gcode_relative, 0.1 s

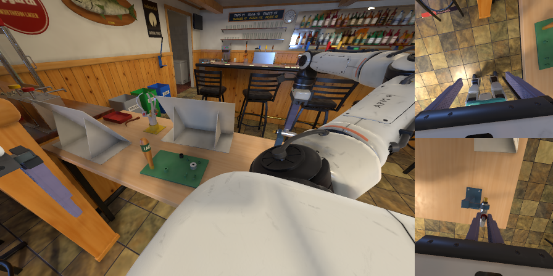R -3 -738 1084, -1 1 -100, 3 -100 -1, 19. L 372 -32 1156, 0 0 -100, 0 -100 0, 128. Base. Head -66 34. Camera 106 -81 1393, 34 -75 -57, -91 -41 0

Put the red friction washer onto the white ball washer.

T1 G91 G1 X0.0 Y0.0 Z-0.6 A0.0 B0.0 C0.0 S14.0
